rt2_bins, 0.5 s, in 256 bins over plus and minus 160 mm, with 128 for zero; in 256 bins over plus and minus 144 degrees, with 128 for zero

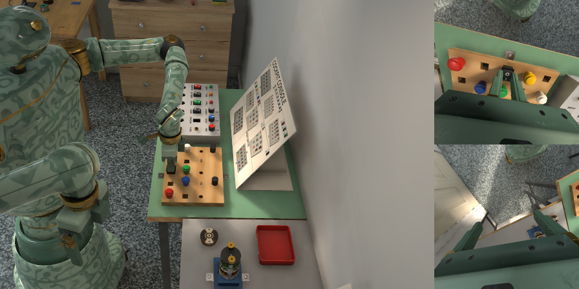R 424 -308 259, 0 0 -100, 0 100 0, 110. L 431 140 33, 0 1 -100, -28 96 1, 18. Base. Camera 763 -707 969, -15 72 -68, 96 26 5

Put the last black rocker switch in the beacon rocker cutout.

0 128 128 128 128 128 128 0 129 136 159 128 128 128 255 128 128 128
